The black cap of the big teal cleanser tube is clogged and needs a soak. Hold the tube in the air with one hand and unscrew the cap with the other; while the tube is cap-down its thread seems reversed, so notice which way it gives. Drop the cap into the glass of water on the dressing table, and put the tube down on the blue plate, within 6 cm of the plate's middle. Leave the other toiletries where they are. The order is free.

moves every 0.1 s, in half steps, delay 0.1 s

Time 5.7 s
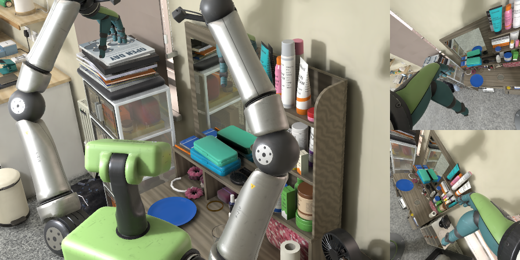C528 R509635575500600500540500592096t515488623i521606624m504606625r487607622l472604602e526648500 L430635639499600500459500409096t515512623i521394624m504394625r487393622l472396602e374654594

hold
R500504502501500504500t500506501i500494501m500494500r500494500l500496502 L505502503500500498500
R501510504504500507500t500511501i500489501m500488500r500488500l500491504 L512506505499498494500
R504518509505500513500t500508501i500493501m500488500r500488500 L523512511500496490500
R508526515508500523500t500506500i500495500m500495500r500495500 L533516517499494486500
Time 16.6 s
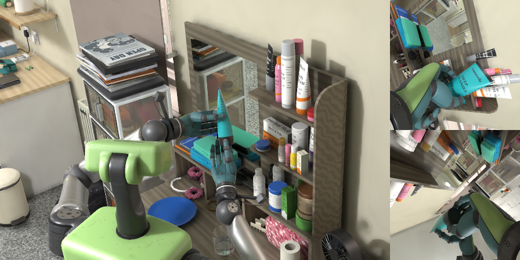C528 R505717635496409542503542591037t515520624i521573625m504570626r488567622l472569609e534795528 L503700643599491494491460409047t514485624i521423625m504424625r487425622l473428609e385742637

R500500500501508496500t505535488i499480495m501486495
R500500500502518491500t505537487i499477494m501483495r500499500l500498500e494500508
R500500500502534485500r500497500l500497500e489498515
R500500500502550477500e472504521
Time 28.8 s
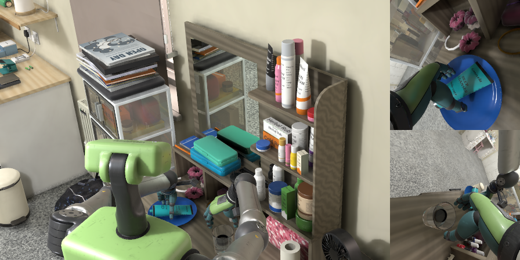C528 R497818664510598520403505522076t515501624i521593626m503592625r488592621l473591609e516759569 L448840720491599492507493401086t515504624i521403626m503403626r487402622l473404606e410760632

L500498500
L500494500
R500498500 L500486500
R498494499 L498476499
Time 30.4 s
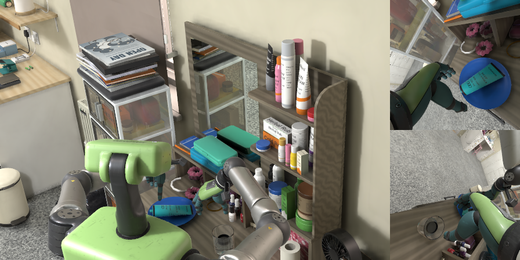C528 R489798658510598519403505522076t515501624i521593626m503592625r488593621l473591609e531751566 L440812714490599493508494400086t515504624i521403626m503403626r487402622l473404607e383747636

hold
hold
hold
hold
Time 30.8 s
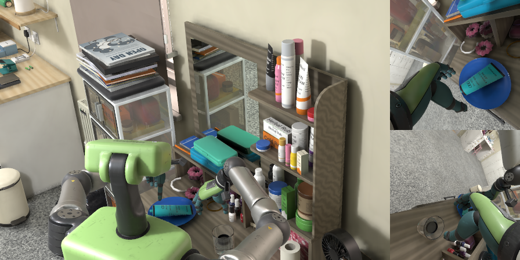C528 R489798658510598519403505522076t515501624i521593626m503592625r488593621l473591609e531751566 L440813714490599493508493401086t515504624i521403626m503403626r487402622l473404607e383747636

hold
hold
hold
hold
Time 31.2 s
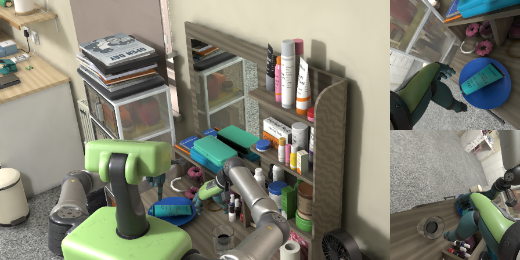C528 R489798658510598519403505522076t515501624i521593626m503592625r488593621l473591609e531751566 L440813714490599493508493401086t515504624i521403626m503403626r487402622l473404607e383747636

hold
hold
hold
hold
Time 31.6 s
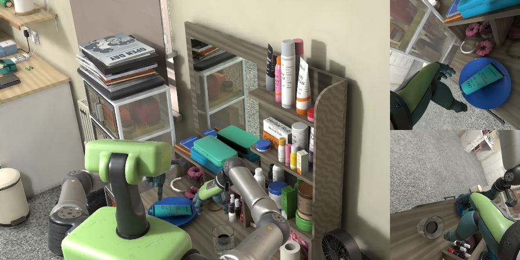C528 R489798658510598519403505522076t515501624i521593626m503592625r488593621l473591609e531751566 L440813714490599493508493401086t515504624i521403626m503403626r487402622l473404607e383747636

hold
hold
hold
hold
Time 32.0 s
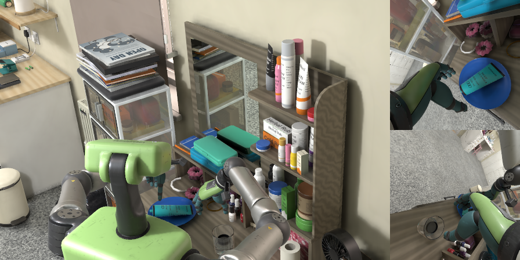C528 R489798658510598519403505522076t515501624i521593626m503592625r488593621l473591609e531751566 L440813714490599493508493401086t515504624i521403626m503403626r487402622l473404607e383747636

done
